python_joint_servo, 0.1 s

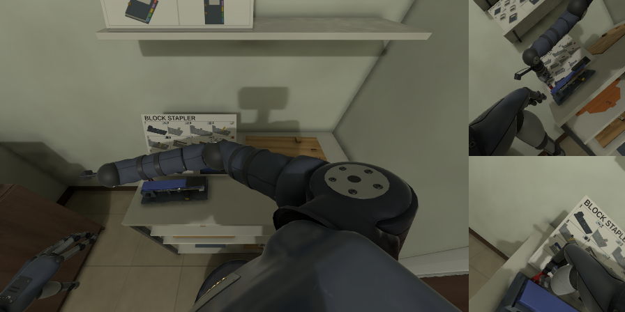R joints 65 1 -82 64 22 -92 99, 638 -8 906, 8 -6 -100, 81 -58 10, 0, tips 16 39 124, 16 53 126, 6 45 62, -10 43 56, -22 42 51. L joints 106 81 -144 124 -130 -5 -163, 424 225 957, 27 -32 -91, -58 69 -42, 96, tips 15 12 123, 21 -106 124, 4 -106 125, -13 -107 122, -28 -104 102. Torso joints 760. Base. Head -41 49. Camera 109 -50 1468, 49 -42 -76, -65 -76 0
right.servo_j([1.130, 0.024, -1.428, 1.125, 0.384, -1.609, 1.730])
right.gripper.move(0.000)
right.move_thumb(0.016, 0.039, 0.124)
right.move_index(0.016, 0.053, 0.126)
right.move_middle(0.006, 0.045, 0.062)
right.move_ring(-0.010, 0.043, 0.056)
right.move_little(-0.022, 0.042, 0.051)
left.servo_j([1.850, 1.412, -2.518, 2.162, -2.267, -0.088, -2.841])
left.gripper.move(0.096)
left.move_thumb(0.015, 0.012, 0.123)
left.move_index(0.021, -0.106, 0.124)
left.move_middle(0.004, -0.106, 0.125)
left.move_ring(-0.013, -0.107, 0.122)
left.move_little(-0.028, -0.104, 0.102)
torso.move(0.760)
base.move(0.000, 0.000, 0.000)
head.move(-0.707, 0.862)

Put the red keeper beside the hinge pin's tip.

right.servo_j([1.125, 0.025, -1.429, 1.124, 0.380, -1.605, 1.732])
right.move_thumb(0.018, 0.053, 0.119)
right.move_index(0.019, 0.038, 0.119)
right.move_middle(0.006, 0.044, 0.063)
right.move_ring(-0.010, 0.044, 0.055)
